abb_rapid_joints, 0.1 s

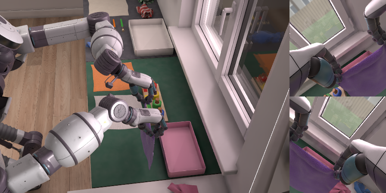R joints 148 68 -99 109 75 -56 36, 798 -324 274, 21 4 -98, 96 20 21, 0, tips 22 51 152, 29 70 154, 6 69 153. L joints 131 16 -78 103 48 -96 80, 778 -139 275, 21 0 -98, -98 0 -21, 0, tips 22 -50 152, 30 -70 154, 6 -67 154. Torso joints 286. Base. Camera 675 -1175 1287, 7 72 -69, 100 -6 4
T_ROB_R: MoveAbsJ [147.9,67.9,-98.8,109.5,74.7,-56.3,36.1], vmax, fine, tool0;
T_ROB_R: g_MoveTo 0.0;
T_ROB_R: Set_thumb [21.6,50.9,152.1];
T_ROB_R: Set_index [29.4,70.0,154.3];
T_ROB_R: Set_middle [6.4,69.1,153.0];
T_ROB_L: MoveAbsJ [131.2,16.2,-78.3,102.5,48.5,-95.9,79.6], vmax, fine, tool0;
T_ROB_L: g_MoveTo 0.0;
T_ROB_L: Set_thumb [22.3,-50.2,152.4];
T_ROB_L: Set_index [30.5,-69.6,154.4];
T_ROB_L: Set_middle [6.2,-66.7,154.1];
Set_torso [285.5];
Set_base [0.0,0.0,0.0];

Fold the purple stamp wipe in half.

T_ROB_R: MoveAbsJ [148.4,70.8,-98.6,113.5,74.6,-57.5,37.0], vmax, fine, tool0;
T_ROB_R: Set_thumb [23.1,58.7,149.6];
T_ROB_R: Set_index [29.1,62.8,151.8];
T_ROB_R: Set_middle [6.5,67.7,152.3];
T_ROB_L: MoveAbsJ [131.5,16.2,-78.3,106.2,49.5,-98.5,82.4], vmax, fine, tool0;
T_ROB_L: g_MoveTo 0.1;
T_ROB_L: Set_thumb [22.5,-59.1,149.3];
T_ROB_L: Set_index [30.0,-62.9,152.2];
T_ROB_L: Set_middle [6.4,-64.9,153.1];
Set_base [-0.1,0.0,0.0];
